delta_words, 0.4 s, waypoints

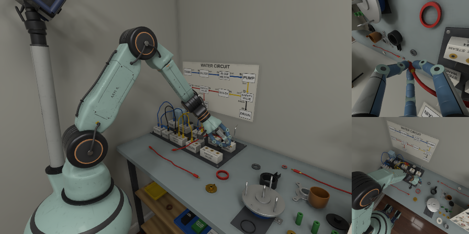R 216 445 750, 63 74 -23, -4 32 95, 7, tips 0 -11 146, 11 7 146, -9 6 145. Base. Camera 590, -2 38 93, 100 5 0

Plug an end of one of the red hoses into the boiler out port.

R left 2 up 19 near 4 tipaway 5 cw 9 tipleft 18 close 7t500513493i480488488m516492490 B500500500
